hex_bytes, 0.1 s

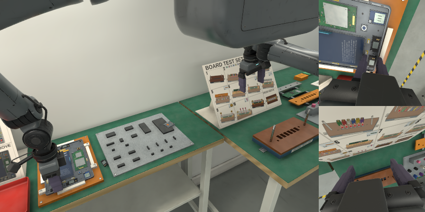R 393 413 881, 18 98 10, 89 -20 42, 94. L -375 562 491, -3 100 -2, 46 0 -89, 26. Base. Camera 587, -3 49 87, 100 6 0

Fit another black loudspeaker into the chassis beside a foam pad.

800800800800800800000800800800800800800C99800800800
